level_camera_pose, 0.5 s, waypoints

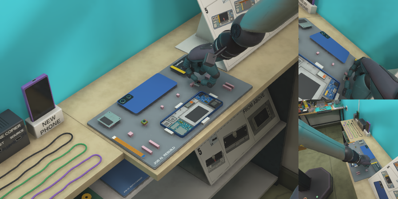R 80 809 1014, -4 100 3, -74 -5 67, 4, tips 18 33 106, 18 60 109, 7 43 69, -10 41 61, -21 40 55. Camera 834, -4 64 76, 100 6 0
R520702504496600503426495567004t500500500i500500500m500500500r500500500l500500500

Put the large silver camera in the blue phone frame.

R504702480495600500427496569001t500502499i500497499l500499500
